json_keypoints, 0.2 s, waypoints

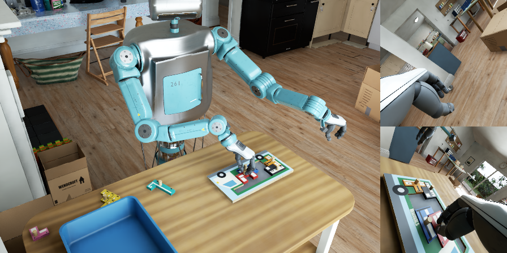R 543 36 837, 8 5 -100, 89 46 9, 4, tips 15 37 124, 21 55 126, 5 58 126. L 634 449 895, -6 22 -97, -33 -92 -19, 25, tips 15 -27 124, 22 -67 125, 4 -67 126. Base. Camera 1288 -710 1706, -71 46 -54, 54 84 0
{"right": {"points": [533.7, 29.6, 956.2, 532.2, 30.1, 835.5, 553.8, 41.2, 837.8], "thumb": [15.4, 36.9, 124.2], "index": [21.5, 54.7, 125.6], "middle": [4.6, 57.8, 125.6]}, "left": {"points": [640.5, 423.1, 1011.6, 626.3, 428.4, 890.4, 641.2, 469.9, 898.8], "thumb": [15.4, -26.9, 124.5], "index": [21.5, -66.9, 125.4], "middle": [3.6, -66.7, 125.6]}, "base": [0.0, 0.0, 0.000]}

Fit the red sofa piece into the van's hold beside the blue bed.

{"right": {"points": [533.7, 29.7, 953.7, 534.2, 31.1, 833.3, 551.9, 40.2, 835.1], "thumb": [14.7, 40.6, 123.1], "index": [21.4, 53.8, 125.3], "middle": [4.7, 54.8, 124.4]}, "left": {"points": [640.4, 422.9, 1011.6, 626.2, 428.1, 890.4, 641.3, 470.1, 898.9], "thumb": [15.1, -26.6, 124.4], "index": [21.5, -66.3, 125.3], "middle": [3.7, -66.2, 125.6]}}
